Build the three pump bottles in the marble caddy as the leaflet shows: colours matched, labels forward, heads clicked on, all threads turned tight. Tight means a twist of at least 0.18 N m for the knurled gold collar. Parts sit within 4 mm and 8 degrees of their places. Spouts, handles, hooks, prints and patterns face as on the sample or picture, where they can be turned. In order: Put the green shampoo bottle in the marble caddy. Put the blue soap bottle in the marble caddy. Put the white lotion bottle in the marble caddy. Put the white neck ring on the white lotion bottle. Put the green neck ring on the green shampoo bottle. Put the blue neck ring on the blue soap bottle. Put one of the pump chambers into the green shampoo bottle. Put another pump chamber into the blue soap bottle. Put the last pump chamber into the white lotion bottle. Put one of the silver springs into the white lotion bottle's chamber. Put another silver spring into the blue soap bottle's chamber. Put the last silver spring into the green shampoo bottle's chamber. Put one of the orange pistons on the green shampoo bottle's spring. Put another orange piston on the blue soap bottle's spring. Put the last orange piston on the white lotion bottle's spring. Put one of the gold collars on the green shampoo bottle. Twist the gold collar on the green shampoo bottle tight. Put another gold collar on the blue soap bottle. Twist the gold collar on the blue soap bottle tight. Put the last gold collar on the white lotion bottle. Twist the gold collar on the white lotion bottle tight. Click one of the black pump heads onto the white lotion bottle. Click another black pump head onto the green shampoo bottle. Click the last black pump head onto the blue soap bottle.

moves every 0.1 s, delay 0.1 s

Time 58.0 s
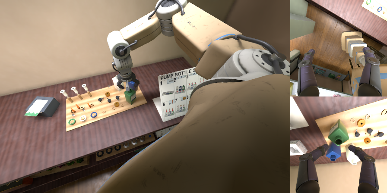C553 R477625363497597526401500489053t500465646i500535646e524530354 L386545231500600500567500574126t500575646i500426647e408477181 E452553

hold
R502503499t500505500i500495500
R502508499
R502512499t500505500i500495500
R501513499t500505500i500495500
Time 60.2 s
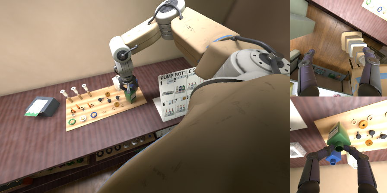C553 R478628363497597526401500489018t500483645i500518646e524532354 L386545231500600500567500574126t500575646i500426647e408477181 E452553

R508446508500504500500e511461498
R513441514500506500500e514455495
R520443523500507499500e520459494
R526450530500508499500e523465493
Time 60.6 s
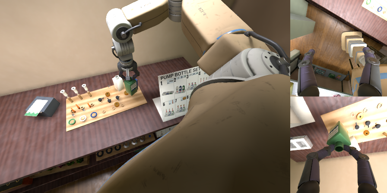C553 R481606367498596526400499494018t500483645i500518646e530517354 L386545231500600500567500574126t500575646i500426647e408477181 E452553

R534462536500509500500e527477496
R540472540500509500500e529489499
R546484542500509499500e529500502
R550494542500509499500e527507503
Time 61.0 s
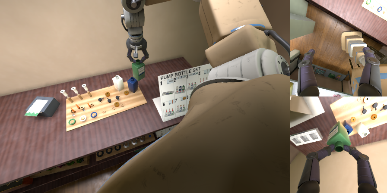C553 R495589382501597526400499507018t500483645i500518646e543506352 L386545232500600500567500574126t500575646i500426647e408477181 E452553

R552503539501509499500e526510503
R553508536501509500500e526515503
R553512532501509500500
R555516528501509499500
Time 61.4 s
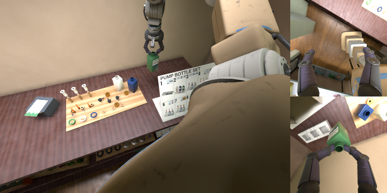C553 R517590399504597524402499520018t500483645i500518646e556510353 L386545231500600500567500574126t500575646i500426647e407477181 E452553

R557518526501509499500
R558518523501509499500
R558517519501509499500e518522500
R559517516502509499500e517523500
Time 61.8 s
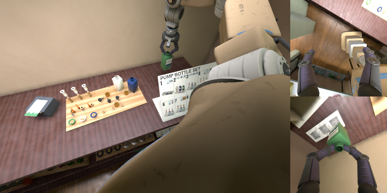C553 R541598411508597523406500533018t500483645i500518646e566518353 L385545231500600500567500574126t500575646i500426647e407477181 E452553

R561518513501509499500e515519498
R558518511501509500500e512519498
R557520508501508500500e508518499
R553523505501506499500e503518501
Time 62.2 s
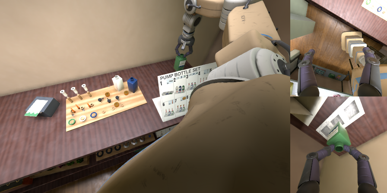C553 R567607418511597522411500546018t500483645i500518646e574527352 L385545231500600500567500574126t500575646i500426647e407477181 E452553

R540523502e500517501
R526521500501501499500
R513516499
R504511498
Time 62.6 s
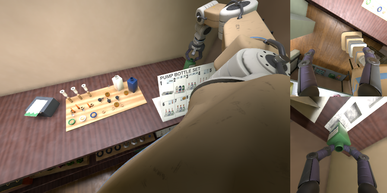C553 R585617420513597522414500551018t500483645i500518646e575534352 L385545231500600500567500574126t500575646i500426647e407477181 E452553

R500505498
hold
hold
hold
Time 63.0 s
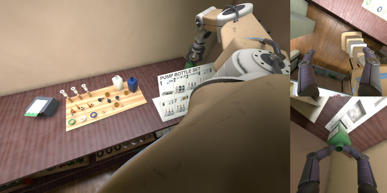C553 R587621420513597522414500551018t500483645i500518646e575536352 L385545231500600500567500574126t500575646i500426647e407477181 E452553

hold
hold
hold
R499497497
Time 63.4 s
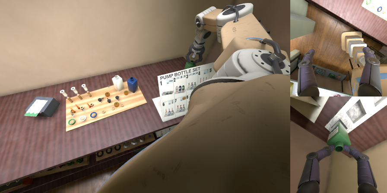C553 R587621420513597522414500551018t500483645i500518646e575536352 L385545231500600500567500574126t500575646i500426647e407477181 E452553

hold
hold
hold
hold
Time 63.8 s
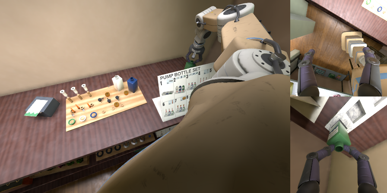C553 R586621420513597522414500551018t500483645i500518646e575536352 L385545231500600500567500574126t500575646i500426647e407477181 E452553

hold
hold
R500499498
R500501497501500501500
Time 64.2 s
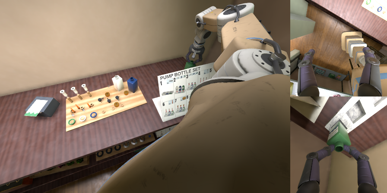C553 R586621420513597522414500551018t500483645i500518646e575536352 L385545231500600500567500574126t500575646i500426647e407477181 E452553

R499502497
R499503497
R500503497500500501500
R500503498
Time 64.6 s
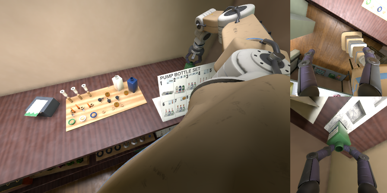C553 R586623419512597523414499551018t500483645i500518646e576536352 L385545231500600500567500574126t500575646i500426647e407477181 E452553

R500503498
R500503498t500514495i500477490
R500503498
R500503498
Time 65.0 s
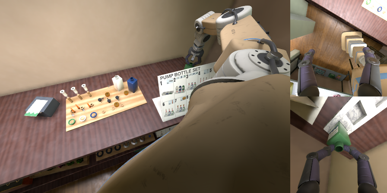C553 R586625419512597523414498551018t500483645i500518646e575538352 L385545231500600500567500574126t500575646i500426647e407477181 E452553

R500503497
R500503498
R500503498
R500503498
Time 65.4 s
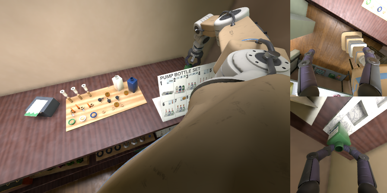C553 R586628419512597523414499551018t500483646i500518646e575539352 L385545231500600500567500574126t500575646i500426647e407477181 E452553

R500502498
R500503498
R500503498
R500503498
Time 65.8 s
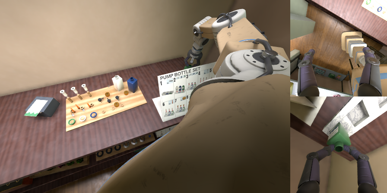C553 R586630419512597523414498551018t500483646i500518646e574540352 L385545231500600500567500574126t500575646i500426647e407477181 E452553

R500501498
hold
R500498497
hold
hold
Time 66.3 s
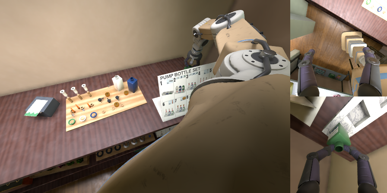C553 R586631419512597523414498551018t500483646i500518646e574541352 L385545231500600500567500574126t500575646i500426647e407477181 E452553

hold
hold
R500499498
hold
hold
Rt500511496i500483493
Rt500504499i500494498
Rt500499500i500501500
Rt500497500i500503500
Rt500495500i500504500
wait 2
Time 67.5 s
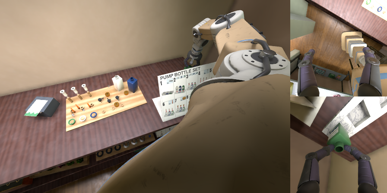C553 R586632419512597523414498551025t500480645i500522646e573541352 L385545232500600500567500574126t500575646i500426647e407477181 E452553

Rt500497500
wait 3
R500490498t500491501i500507500
R497480498500499500500t500484501i500514500
R483472500501497500500t500488500i500511500
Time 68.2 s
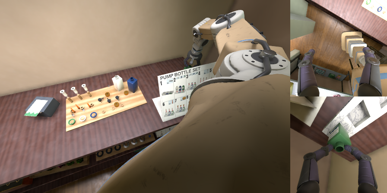C553 R586630419512597523414499551032t500476646i500524646e574540352 L385545231500600500567500574126t500575646i500426647e407477181 E452553

R468470501500493500500t500495500i500506500
R453474502500482500500
R441482502500472500500
R437489499500466499500
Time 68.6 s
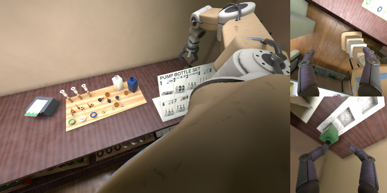C553 R573619421508597525407498538053t500464646i500534646e574534352 L385545231500600500567500574126t500575646i500426647e407477181 E452553

R434492496500463500500
R436495491500463500500
R434497488500463500500e477493506
R435498484500463500500
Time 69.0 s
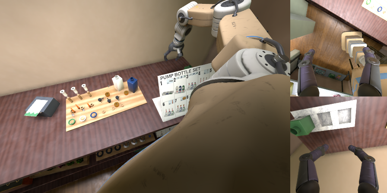C553 R545616420496597526401499486053t500465646i500534647e569532354 L385545231500600500567500574126t500575646i500426647e407477181 E452553

R436497480500462501500
R440497476500463501500
R441497473500464500500
R442498469500463500500
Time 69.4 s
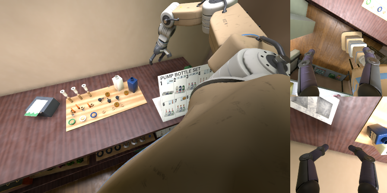C553 R517616412483597520424500435053t500465646i500534647e560530357 L385545231500600500567500574126t500575646i500426647e407477181 E452553

R443499466500463500500
R448502464500467500500e468496501
R454505465500473501500e469498499
R464509470500482501500
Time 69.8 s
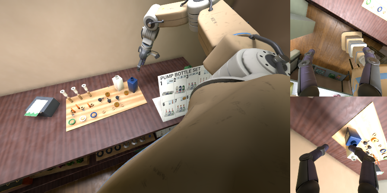C553 R492617398476597508468500405053t500465646i500534647e547528358 L386545231500600500567500574126t500575646i500426647e407477181 E452553

R476513478500491500500
R487513487
R496511494
R500505498500500501500
